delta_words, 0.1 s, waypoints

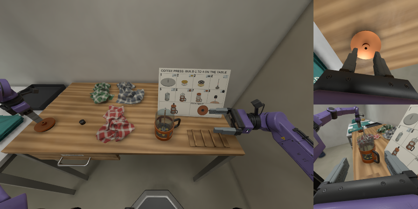R 257 379 280, -97 18 17, 18 0 98, 94. L -683 474 363, 0 100 0, 86 0 -51, 43. Base. Head 0 45. Camera 1404, 0 71 71, 100 0 0

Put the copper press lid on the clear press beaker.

R near 1 L down 16 away 1 tipaway 0 B500500500 E505498
